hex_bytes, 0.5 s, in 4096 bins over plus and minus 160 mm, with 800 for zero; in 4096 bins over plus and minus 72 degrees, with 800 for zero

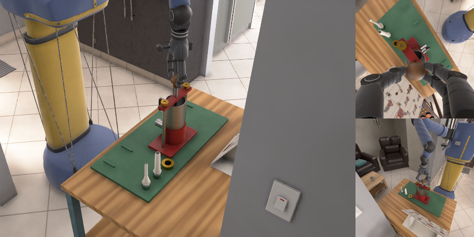R 36 828 1269, 0 100 -1, -25 0 97, 37, tips 0 -30 176, 15 30 177, -15 29 177. Base. Camera 2030, 3 63 78, 100 -5 0

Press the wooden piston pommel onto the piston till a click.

80980A7E8800800800DA1800800800800800800800800800800800800
